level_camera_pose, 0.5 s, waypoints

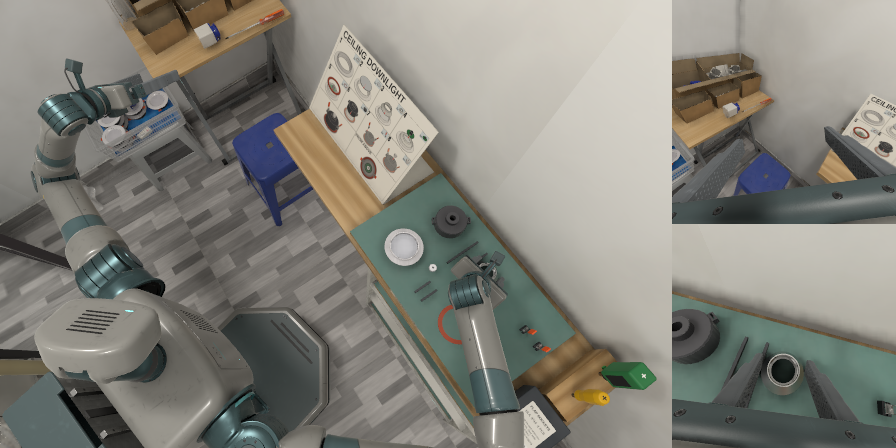R 342 1087 244, 43 82 38, 66 0 -76, 68. L -514 828 699, 40 51 76, 91 -34 -25, 128. Base. Camera 1141, -6 94 33, 100 6 0
R585772311543582538566500424068 L372707425540551576591466475128 B500500500

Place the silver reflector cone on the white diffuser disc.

R585772311544582538566500424047
